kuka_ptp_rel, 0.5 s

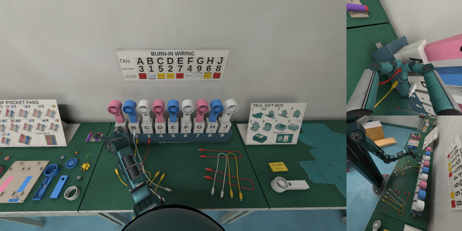R joints -32 21 91 17 -66 65, 602 300 138, 87 10 -48, 35 -82 46, 3, tips 0 -14 150, 1 0 144, -13 7 151. Torso joints 689. Base. Head 0 46. Camera 110 0 786, 70 0 -72, 0 -100 0

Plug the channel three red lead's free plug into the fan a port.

PTP_REL {A1 -0.18, A2 -0.40, A3 0.81, A4 -0.19, A5 -0.31, A6 0.30}
GRIP(12.9)
SET_thumb({thumb_x 0.0, thumb_y -3.6, thumb_z 0.2})
SET_index({index_x 6.7, index_y 4.3, index_z 2.9})
SET_middle({middle_x -4.5, middle_y 3.2, middle_z 0.7})
